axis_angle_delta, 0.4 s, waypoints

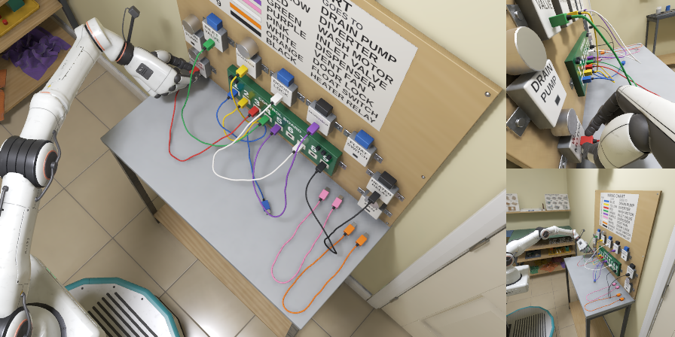R 840 269 72, 71 -7 -70, -20 -97 -11, 0, tips 18 54 175, 23 86 178, 9 64 89, -14 61 79, -31 59 72. Base. Camera 362 -459 1368, 27 27 -92, 69 -72 -1

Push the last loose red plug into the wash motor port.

position: 0.2 0.0 -0.1; rotation: 0.91 -0.02 -0.42 0.2; thumb: 0.5 1.8 -0.6; index: 0.3 -2.2 -0.8; middle: 0.0 0.0 0.0; ring: 0.0 0.0 0.0; little: 0.1 0.0 0.1
base: 0.0 0.0 0.0
